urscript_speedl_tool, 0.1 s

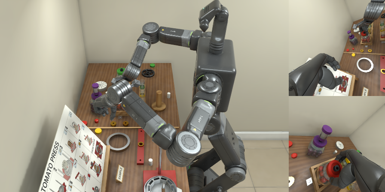R -138 1053 1329, -1 100 0, -62 -1 79, 52, tips 15 13 124, 24 80 125, 6 80 125, -10 43 56, -22 42 51. L -151 858 928, 0 100 0, 71 0 -70, 26, tips 14 -26 124, 24 -67 125, 6 -67 125, -10 -40 66, -22 -39 60. Base. Camera 1191, 0 63 78, 100 0 0

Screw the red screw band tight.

speedl(in_tool([0.000, 0.000, 0.000, 0.00, 0.00, -0.44]), a=5) # right
rq_move(150) # right
set_thumb([-0.021, -0.102, 0.001]) # right
set_index([0.002, 0.050, 0.001]) # right
set_middle([0.000, 0.050, 0.001]) # right
set_ring([0.000, 0.000, 0.000]) # right
set_little([0.000, 0.000, 0.000]) # right
speedl(in_tool([0.000, 0.000, 0.000, 0.00, 0.00, 0.00]), a=5) # left
rq_move(185) # left
set_thumb([0.000, 0.000, 0.000]) # left
set_index([0.000, 0.000, 0.000]) # left
set_middle([0.000, 0.000, 0.000]) # left
set_ring([0.000, 0.000, 0.000]) # left
set_little([0.000, 0.000, 0.000]) # left
set_base([0.000, 0.000, 0.00])
